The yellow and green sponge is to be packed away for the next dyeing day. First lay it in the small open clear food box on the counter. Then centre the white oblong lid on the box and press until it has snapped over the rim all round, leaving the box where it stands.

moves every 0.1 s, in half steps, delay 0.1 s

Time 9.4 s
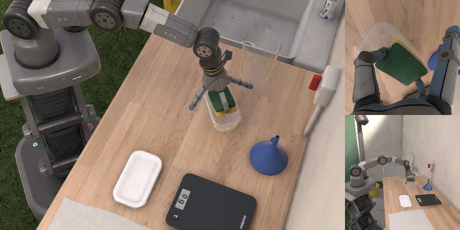C556 R550789456529595487522480404078t500454623i595500610m500545624r405500610e468721481

R496530502
R496516502
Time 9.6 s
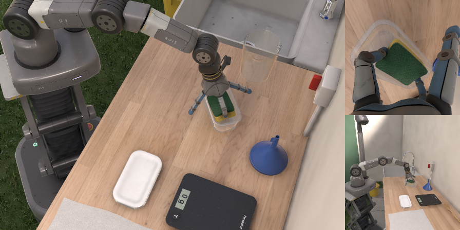C556 R550793456529595487522481404078t500454623i595500610m500545624r405500610e469723480

R496506502
hold
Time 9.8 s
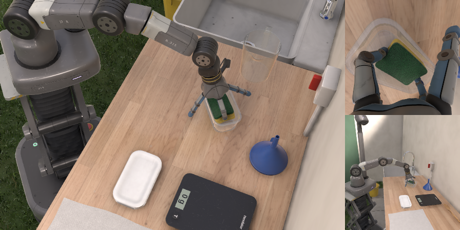C556 R549796456529595487522481404078t500454623i595500610m500545624r405500610e469724480

hold
R498498501t500503500m500495500
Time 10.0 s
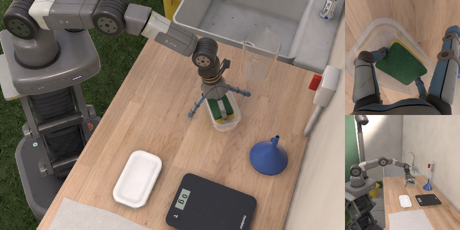C556 R549797456529595487522481404078t500454623i595500610m500545624r405500610e469724480

R498502501t500499500m500499500
Rt500492500i501500499m500508500r499500499
